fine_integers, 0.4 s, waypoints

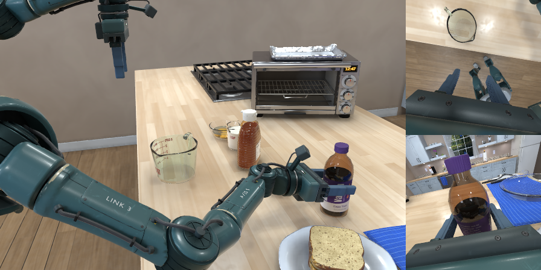R 625 -591 84, 72 -67 -18, -68 -73 1, 69. L 425 -95 354, 0 1 -100, -75 -66 -1, 60. Camera -154 -740 527, 75 53 -39, 56 -83 -4
62461,-59121,8444,19592,-7568,16328,6900,42473,-9530,35368,-28527,12963,73,6040

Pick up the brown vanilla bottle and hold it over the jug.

62625,-59298,8430,19629,-7566,16255,5604,42473,-9519,35369,-28532,12962,80,6040
